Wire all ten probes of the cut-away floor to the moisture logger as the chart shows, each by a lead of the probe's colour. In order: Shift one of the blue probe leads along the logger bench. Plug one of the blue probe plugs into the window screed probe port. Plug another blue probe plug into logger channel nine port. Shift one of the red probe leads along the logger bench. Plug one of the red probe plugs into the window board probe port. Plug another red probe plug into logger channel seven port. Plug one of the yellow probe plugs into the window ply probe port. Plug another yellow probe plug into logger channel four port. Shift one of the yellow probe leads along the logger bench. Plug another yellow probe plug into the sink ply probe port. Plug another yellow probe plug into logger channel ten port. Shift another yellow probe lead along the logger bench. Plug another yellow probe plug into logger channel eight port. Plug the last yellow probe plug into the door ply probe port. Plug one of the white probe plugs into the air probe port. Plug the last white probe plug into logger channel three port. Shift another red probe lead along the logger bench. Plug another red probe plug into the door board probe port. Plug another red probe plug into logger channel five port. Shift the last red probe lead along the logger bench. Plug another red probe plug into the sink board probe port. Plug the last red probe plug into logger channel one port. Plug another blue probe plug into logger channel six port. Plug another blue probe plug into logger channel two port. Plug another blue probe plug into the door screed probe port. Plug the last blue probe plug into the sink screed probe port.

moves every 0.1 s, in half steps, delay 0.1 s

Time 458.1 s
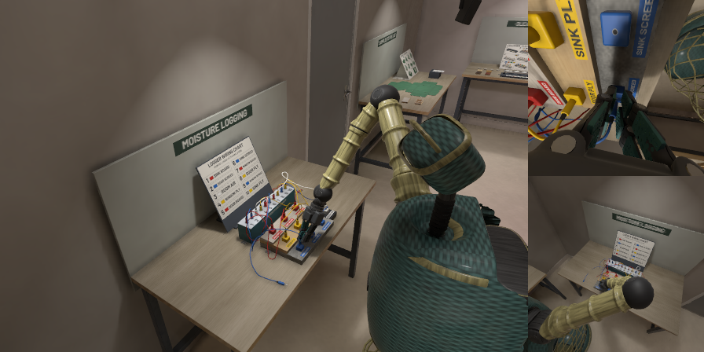C531 R533769553461586468564500423012e618618590

R499510498
R499512498
R499514498
R500514500
R500518500
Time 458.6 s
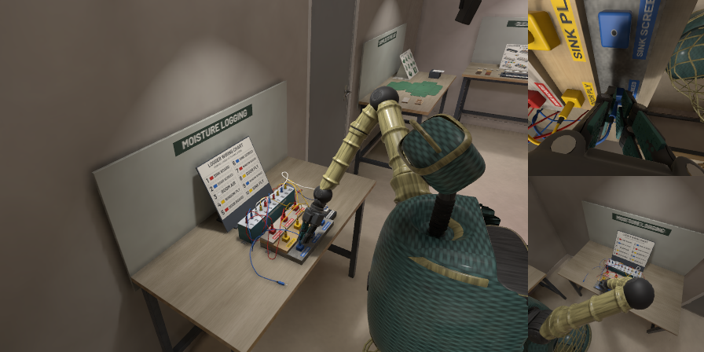C531 R533771553460586467564501423012e618620592

R500520500
R500520500
R500516500
hold
hold
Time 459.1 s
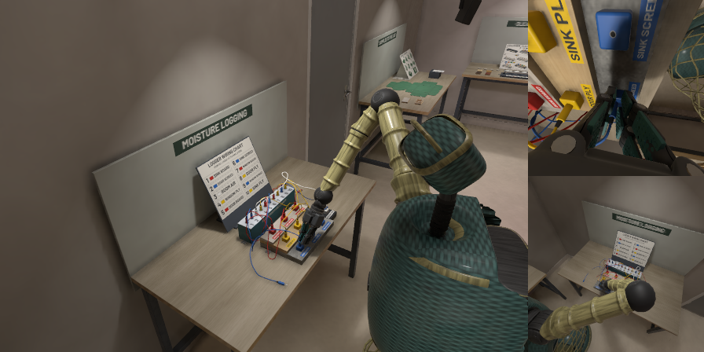C531 R533772552459585467564501423012e619623593

R502506500
R500498500
R500496500
R502498500500500498515
hold
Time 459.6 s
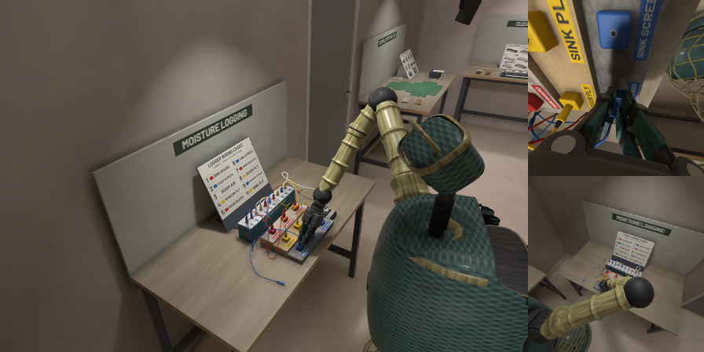C531 R533772552461586467564500423012e617621592

hold
hold
R499496498
R504476501
R511456507502502499500
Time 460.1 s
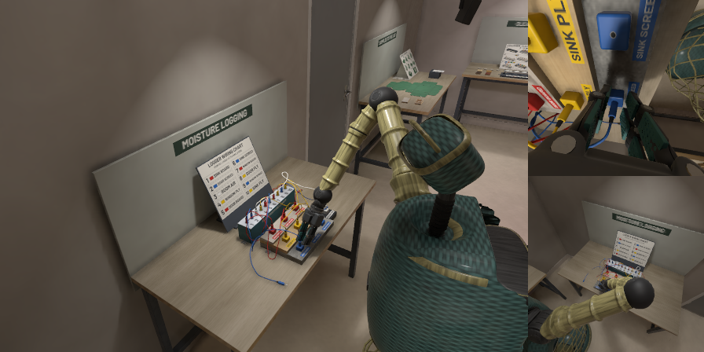C531 R534770553461586467564500423027e619619591

R512440503508508492500e498422448
R509430496512514484500
R501434488515516481500
R493446480513516479500e412396394
R488458474514518477500e406414395
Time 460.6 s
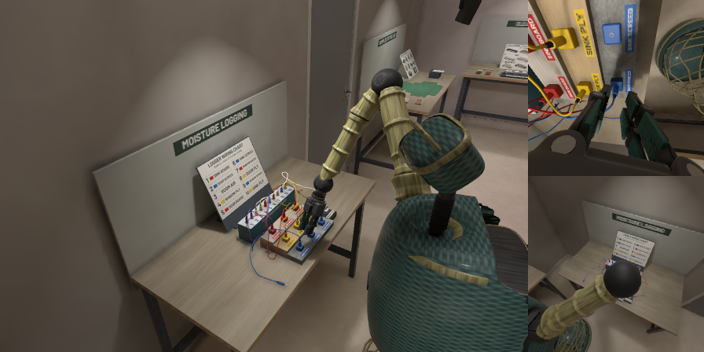C531 R535753552470593481554500416027e607592569

R488464474514518477525e406424387
R481470469512518476500e400436379
R473476458512518476500e394452378
R469480451512518474500e397464380
R462482445514522468500e399478381
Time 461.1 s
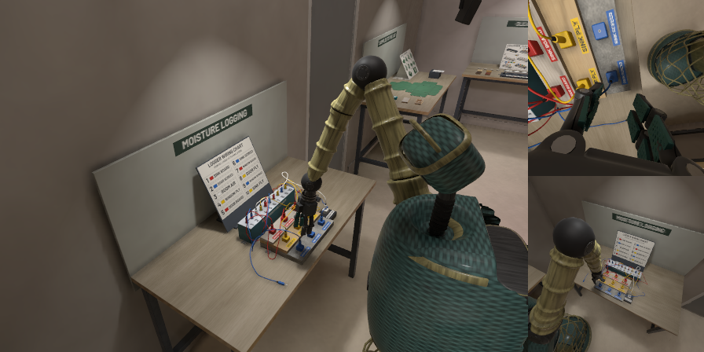C531 R529745542490599496538500408052e578576537

R455484438513528462500e394492376
R451490432512532458500e391510379
R447492430509532455500e394526394
R449502432507530454500e396542419
R450514436505530456500e392560443
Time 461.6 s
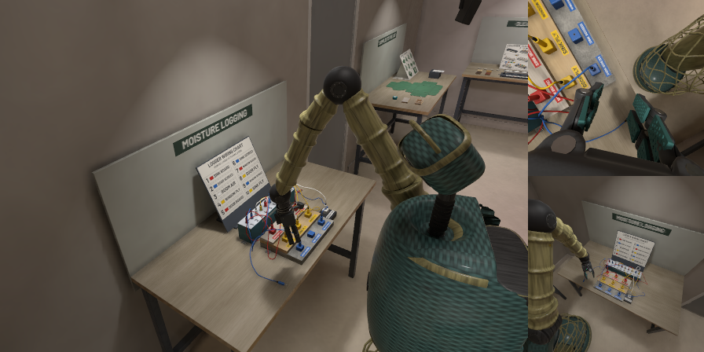C531 R515743525531595505511501401052e549580506

R450530443501532455500e393578468
R453542449497532454500e391594490
R457552457495532453500
R463558466492532455500
R467566475490532456500
